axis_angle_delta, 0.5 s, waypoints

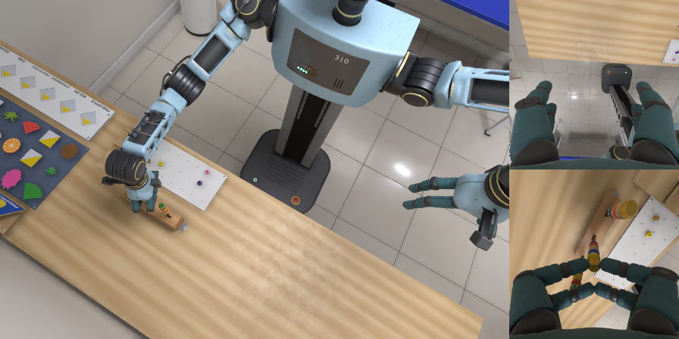R 584 -283 163, 0 0 -100, -89 -46 0, 11, tips 19 -13 108, 19 14 108, -19 7 108, -19 -7 108. L 404 342 518, 0 0 -100, 0 -100 0, 112, tips 19 66 131, 19 -66 131, -19 -66 131, -19 66 131. Base. Camera 716 68 1078, -36 -12 -93, -47 88 6

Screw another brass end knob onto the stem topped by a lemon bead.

right position: -0.9 -1.0 0.4; rotation: 0.00 0.00 1.00 40.9; gripper: 1.9; thumb: 0.0 -0.5 0.0; index: 0.0 0.3 0.1; middle: 0.0 1.0 0.1; ring: 0.0 -1.0 0.1
left position: 0.0 0.0 0.0
base: 0.0 0.0 0.0
